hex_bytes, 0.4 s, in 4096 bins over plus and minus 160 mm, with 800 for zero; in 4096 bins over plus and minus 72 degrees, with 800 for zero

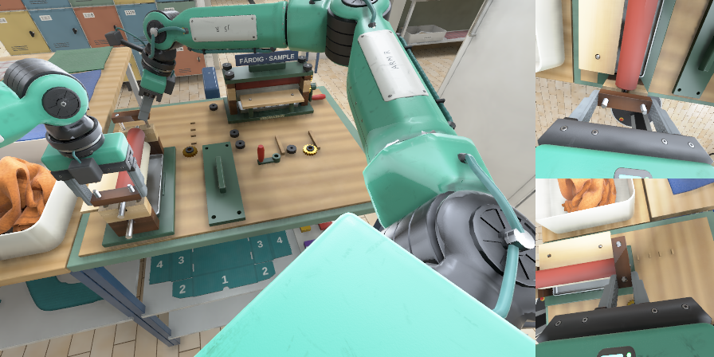R -308 371 566, -49 86 -11, -22 0 98, 23. L -286 385 315, 0 100 0, 98 0 22, 84. Base. Head -44 47. Camera 533, 0 74 68, 100 0 0

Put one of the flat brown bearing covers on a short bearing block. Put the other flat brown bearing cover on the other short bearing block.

815810812800800800FF280F7F5846800800800530800800800800800
